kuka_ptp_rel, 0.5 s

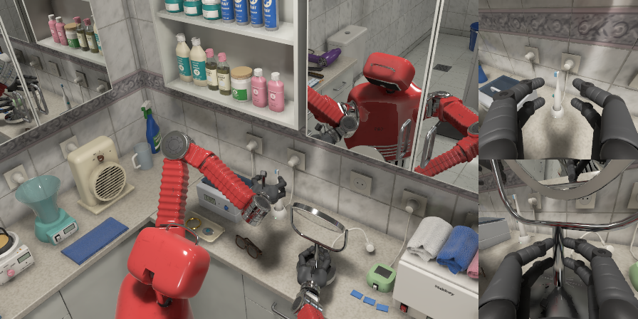R joints 109 5 -115 97 139 29 53, 537 274 110, 35 93 -4, 93 -35 -1, 11, tips 18 -13 145, 18 14 146, -18 15 145, -18 -14 146. L joints 1 135 19 136 -114 106 34, 424 490 264, 33 90 -28, 94 -35 0, 44, tips 18 30 147, 18 -30 147, -18 -30 146, -18 30 146. Torso joints 304. Camera 252 -789 1281, 4 82 -58, 99 -11 -8

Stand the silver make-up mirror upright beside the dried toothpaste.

R: PTP_REL {A1 1.94, A2 3.67, A3 -2.26, A4 8.32, A5 1.64, A6 4.56, A7 -2.20}
R: GRIP(0.0)
L: PTP_REL {A1 -0.27, A2 0.00, A3 -0.07, A4 0.07, A5 -0.12, A6 -0.02, A7 0.24}
L: GRIP(43.7)
SET_torso({t1 1.4})
